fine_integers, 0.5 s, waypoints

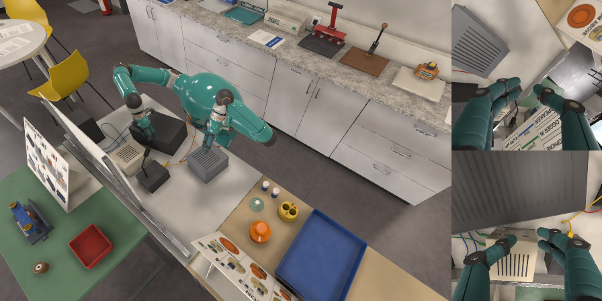R 480 9 1016, 0 0 -100, -17 99 0, 33, tips 0 -25 146, 12 24 146, -12 26 146. L 403 378 1159, 47 0 -88, 69 62 37, 20, tips 0 19 146, 12 -18 146, -12 -18 146. Base. Camera 795 806 1931, -46 -37 -81, -66 75 3
47995,866,101627,2659,-31287,-30,3297,0,-2502,14551,1151,2420,14650,-1152,2589,14606,40258,37756,115894,11769,24098,2950,2034,0,1937,14562,1152,-1809,14648,-1151,-1804,14612,0,0,0

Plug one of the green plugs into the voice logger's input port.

49335,646,94100,2668,-31316,-32,1505,0,-1544,14549,1151,1485,14650,-1152,1657,14686,40253,37763,115894,11769,24098,2948,2096,0,1943,14493,1152,-1804,14641,-1151,-1838,14623,-11,11,0
